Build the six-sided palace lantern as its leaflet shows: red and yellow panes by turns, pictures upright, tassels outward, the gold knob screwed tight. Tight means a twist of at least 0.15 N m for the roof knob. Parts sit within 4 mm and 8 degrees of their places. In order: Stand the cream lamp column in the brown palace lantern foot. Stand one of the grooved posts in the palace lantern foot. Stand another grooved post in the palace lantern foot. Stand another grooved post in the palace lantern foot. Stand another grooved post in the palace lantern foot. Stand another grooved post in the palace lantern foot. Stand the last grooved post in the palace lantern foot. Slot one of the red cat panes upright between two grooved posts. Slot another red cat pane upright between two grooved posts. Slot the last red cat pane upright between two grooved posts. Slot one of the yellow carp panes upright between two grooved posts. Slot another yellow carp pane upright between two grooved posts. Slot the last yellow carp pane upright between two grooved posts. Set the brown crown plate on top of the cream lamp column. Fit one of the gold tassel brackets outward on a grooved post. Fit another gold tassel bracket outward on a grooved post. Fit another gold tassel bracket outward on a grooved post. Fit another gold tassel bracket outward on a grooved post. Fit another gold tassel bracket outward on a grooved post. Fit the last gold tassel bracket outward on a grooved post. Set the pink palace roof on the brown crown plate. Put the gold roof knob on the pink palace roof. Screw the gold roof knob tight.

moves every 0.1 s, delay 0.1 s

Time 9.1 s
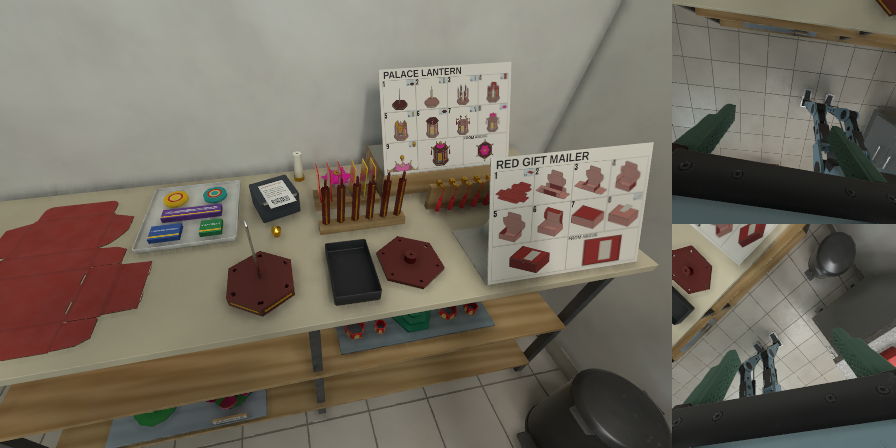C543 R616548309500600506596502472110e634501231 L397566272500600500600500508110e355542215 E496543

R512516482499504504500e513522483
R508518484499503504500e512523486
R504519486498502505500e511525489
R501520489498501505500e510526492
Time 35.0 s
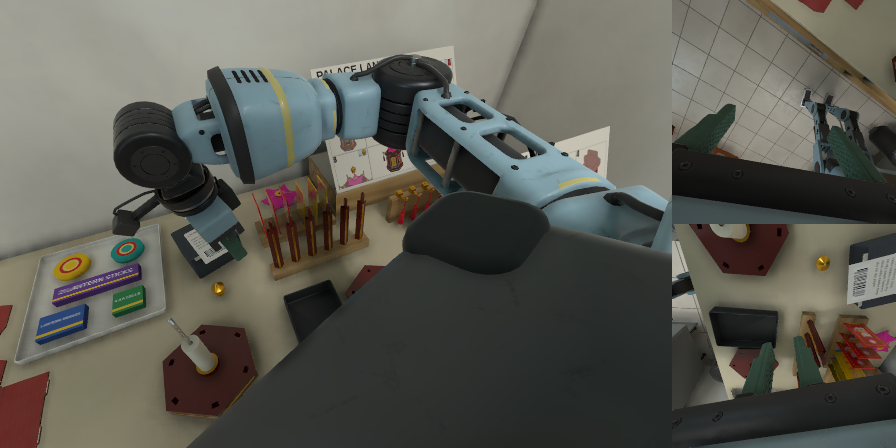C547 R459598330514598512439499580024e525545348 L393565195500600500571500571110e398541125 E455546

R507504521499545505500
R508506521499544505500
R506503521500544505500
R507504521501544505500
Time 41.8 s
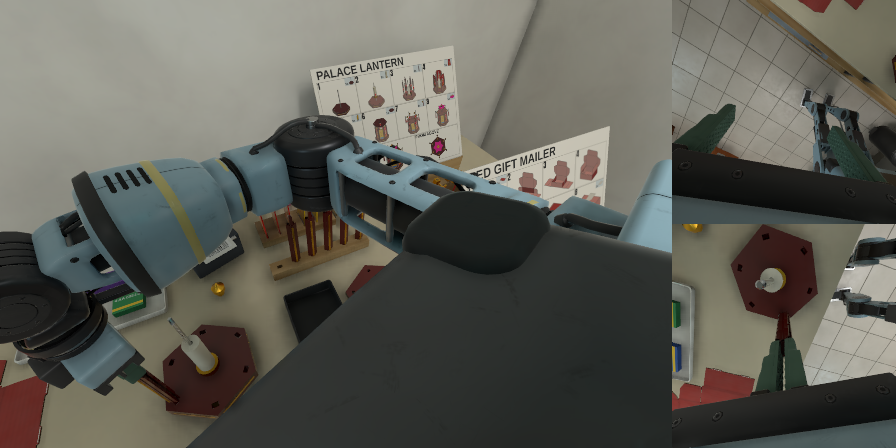C547 R432610284500600500582501443005e495556329 L393565195500600500571500571110e398541125 E455546

R500506500
R500505500
R500504500
hold
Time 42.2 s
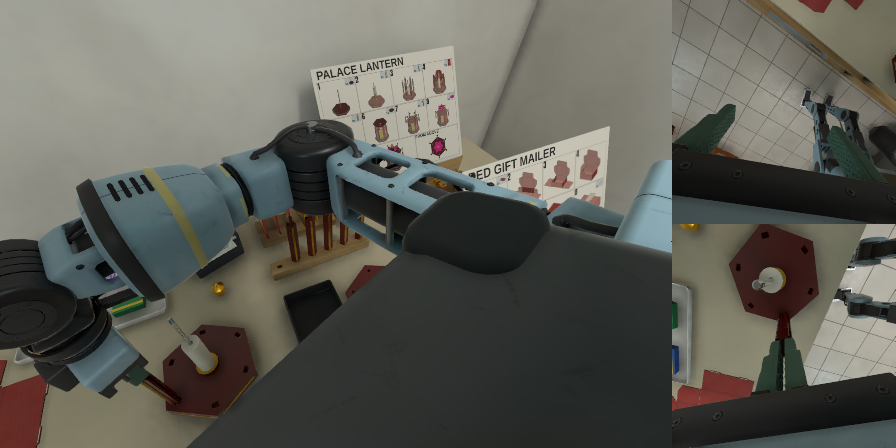C547 R432612284500600500582501443005e495557329 L393565195500600500571500571110e398541125 E455546

hold
R500500500
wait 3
R500500500500500500519
hold
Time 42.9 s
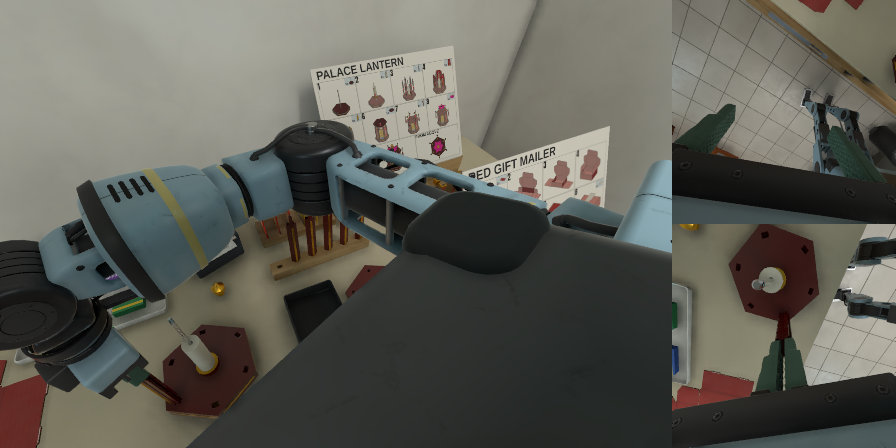C547 R431613284500600501582501443005e495557329 L393565195500600500571500571110e398541125 E455546

hold
hold
hold
hold
R500494500
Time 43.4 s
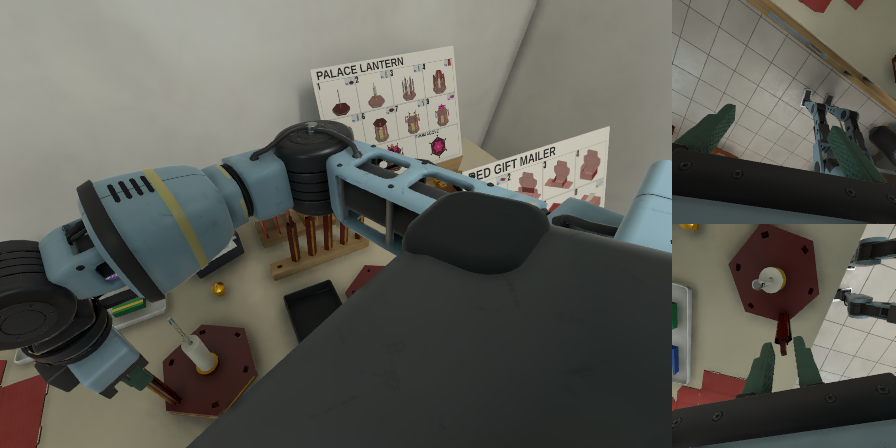C547 R431613284500600501582501443024e495557329 L393565195500600500571500571110e398541125 E455546

R500486500
R500478501
R501472502500499500500
R506467510500496500500
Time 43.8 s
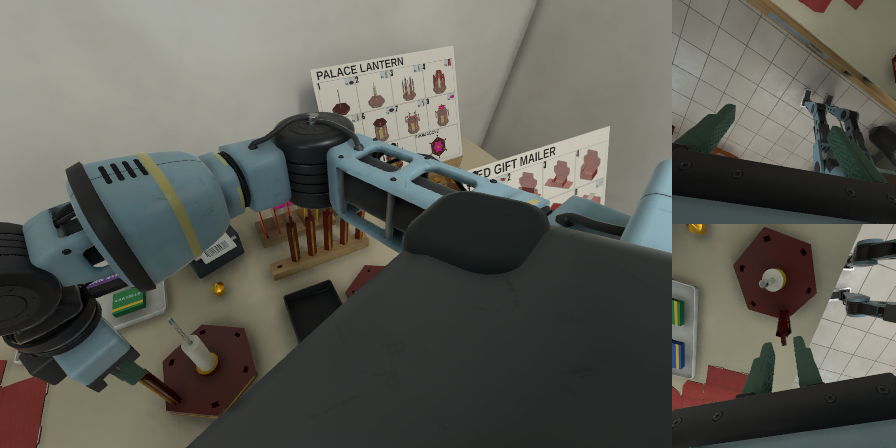C547 R432605285500600500582501443024e494555329 L393565195500600500571500571110e398541125 E455546

R512468520500492500500
R520479533500487500500
R527492544500483500500e537494527
R531502550500480500500e544498528
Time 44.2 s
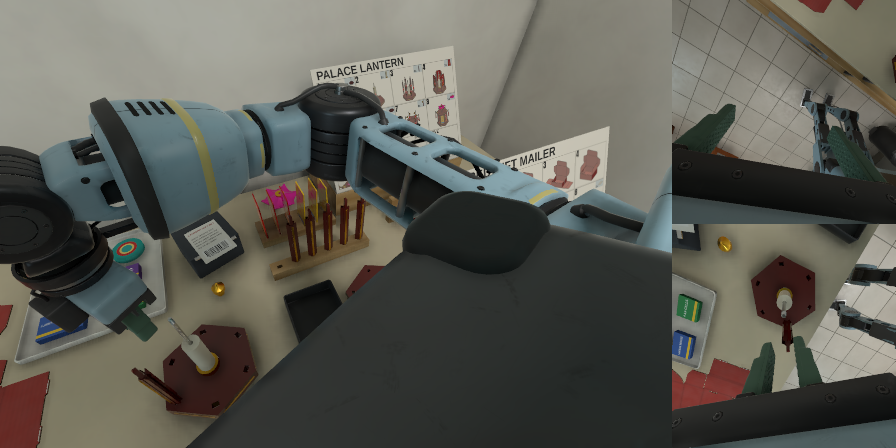C547 R438594296499600501590501457024e501549336 L393565195500600500571500571110e398541125 E455546

R532506552500479500500e547502525
R532508553500479499500e548504520
R532508553500479499500e548503516
R532508553500478500500e547502513
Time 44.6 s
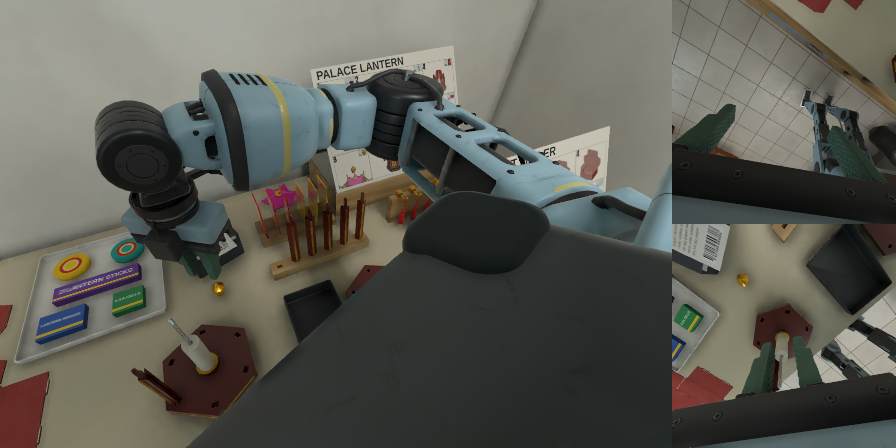C547 R452597319499600501599501487024e522549347 L393565195500600500571500571110e398541125 E455546

R532509553500478500500e545503510
R532508553500478500500e542502507
R531508552500479500500e538500504
R529507547500481500500
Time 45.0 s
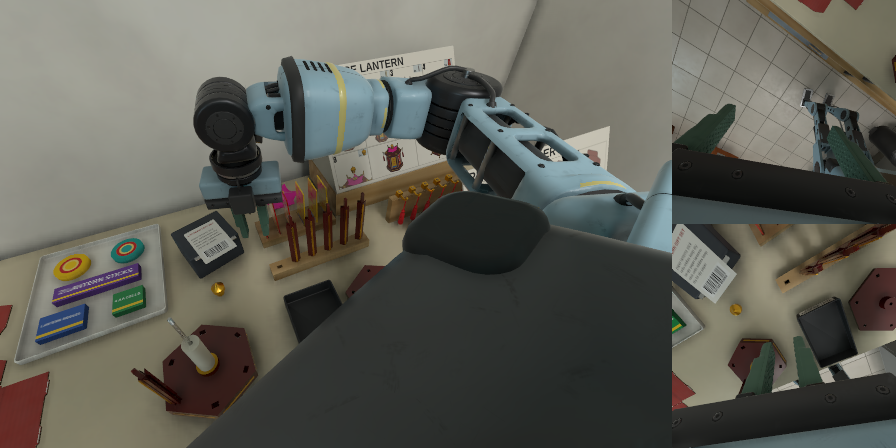C547 R467600343498600500598502520024e542550351 L393565195500600500571500571110e398541125 E455546

R525505541500483500500
R518505529500488499500
R510503517501493500500
R504501508501496500500
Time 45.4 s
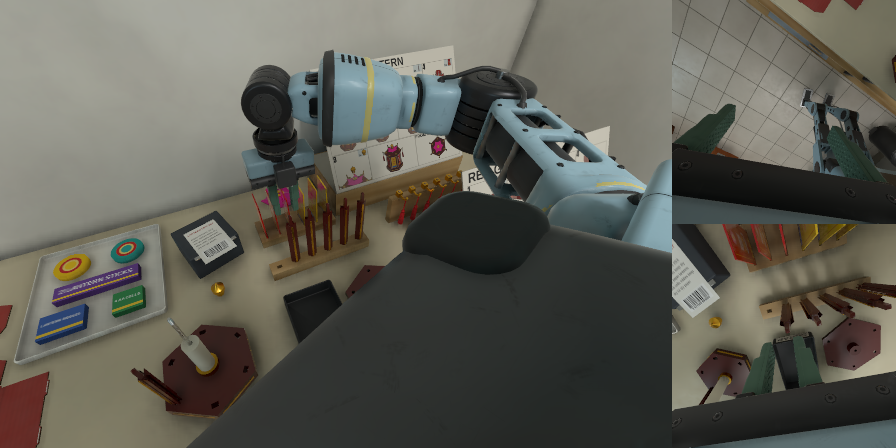C547 R476603358499600499591501541024e553551352 L393565195500600500571500571110e398541125 E455546

hold
hold
hold
R500506500
R500512500
